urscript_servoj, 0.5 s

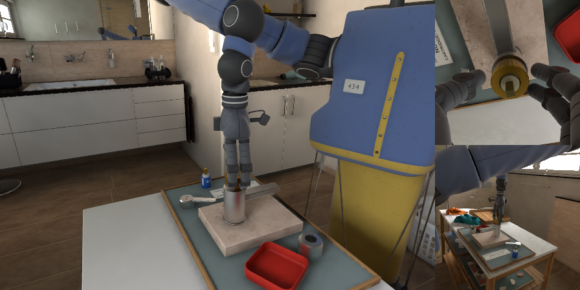R joints 121 37 -117 127 -70 16 125, 603 -156 912, -1 0 -100, 62 79 -1, 58, tips 0 -41 176, 15 40 178, -15 39 178. Torso joints 566. Camera 1078 258 1231, -66 -66 -35, -70 71 -1
servoj([2.1169, 0.6423, -2.0336, 2.2172, -1.2260, 0.2772, 2.1856])
rq_move(158)
set_thumb([0.000, -0.041, 0.176])
set_index([0.015, 0.040, 0.178])
set_middle([-0.015, 0.039, 0.178])
set_torso([0.566])

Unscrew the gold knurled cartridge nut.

servoj([2.1172, 0.6423, -2.0332, 2.2164, -1.2255, 0.2800, 2.1714])
rq_move(191)
set_thumb([0.000, -0.028, 0.175])
set_index([0.015, 0.029, 0.177])
set_middle([-0.015, 0.028, 0.177])
